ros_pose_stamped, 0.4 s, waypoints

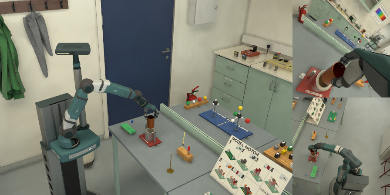R 260 566 201, 0 0 -100, 36 93 0, 49, tips 15 13 124, 24 78 125, 6 78 125. Base. Camera 1580 -633 1281, -67 59 -46, 65 76 1
pose: {position: {x: 0.2599, y: 0.5663, z: 0.2007}, orientation: {x: -0.183, y: -0.983, z: -0.002, w: 0.001}}
gripper: {position: 0.0494}
thumb: {thumb_x: 0.0154, thumb_y: 0.0132, thumb_z: 0.1241}
index: {index_x: 0.0237, index_y: 0.0777, index_z: 0.1253}
middle: {middle_x: 0.0064, middle_y: 0.0776, middle_z: 0.1250}
base: {forward: 0.0000, left: 0.0000, turn_left: 0.000}

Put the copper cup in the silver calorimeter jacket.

pose: {position: {x: 0.2625, y: 0.5607, z: 0.1639}, orientation: {x: -0.185, y: -0.983, z: 0.002, w: 0.000}}
gripper: {position: 0.0345}
thumb: {thumb_x: 0.0163, thumb_y: 0.0264, thumb_z: 0.1225}
index: {index_x: 0.0230, index_y: 0.0702, index_z: 0.1245}
middle: {middle_x: 0.0063, middle_y: 0.0702, middle_z: 0.1234}
